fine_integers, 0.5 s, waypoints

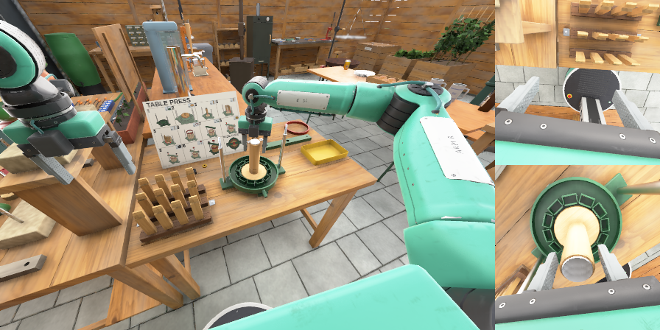R 624 -165 166, 0 0 -100, -41 -91 0, 60. L 448 225 297, 0 0 -100, 0 -100 0, 110. Base. Camera 137 -19 540, 72 -18 -67, -23 -97 0
62419,-16538,16578,30684,-6520,2,6044,44820,22528,29733,31410,5,-36,11000,0,0,0

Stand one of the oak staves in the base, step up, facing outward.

60831,-18541,22286,30691,-6528,7,6044,44801,22585,29735,31413,5,-14,11000,1,0,0
